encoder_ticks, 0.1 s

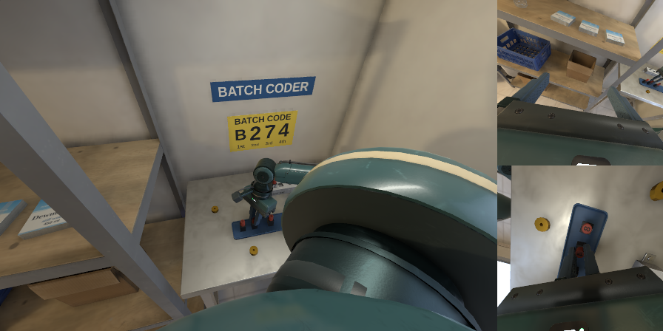R joints -15 64 -4 116 67 -79 -58, 316 -359 49, 2 18 -98, 99 -14 0, 15. L joints -25 35 75 141 -77 90 -17, 283 373 352, 76 -41 -49, -47 -88 2, 110. Torso joints 507. Base. Head -49 39. Camera 86 -65 596, 51 -59 -63, -75 -66 0
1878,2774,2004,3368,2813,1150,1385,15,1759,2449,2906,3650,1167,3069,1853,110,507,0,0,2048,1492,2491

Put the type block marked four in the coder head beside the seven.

1874,2783,2017,3379,2824,1144,1392,0,1759,2448,2906,3650,1167,3069,1853,110,507,0,0,2048,1493,2491
